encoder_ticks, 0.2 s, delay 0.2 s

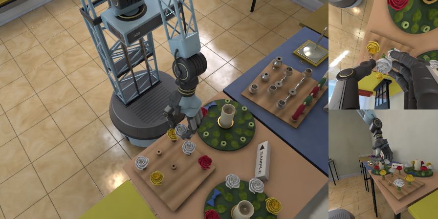R joints 7 30 -8 117 -23 25 -16, 644 -210 966, 11 -26 -96, 93 38 0, 42, tips 0 -32 176, 30 26 177, 0 34 179, -30 27 178. Torso joints 544. Camera 999 -500 1825, -45 29 -84, 65 76 -9
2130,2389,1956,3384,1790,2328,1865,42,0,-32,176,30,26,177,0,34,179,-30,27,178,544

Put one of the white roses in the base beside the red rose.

2009,2441,1933,3353,1802,2342,1985,27,0,-27,175,30,26,177,0,26,177,-30,27,178,544
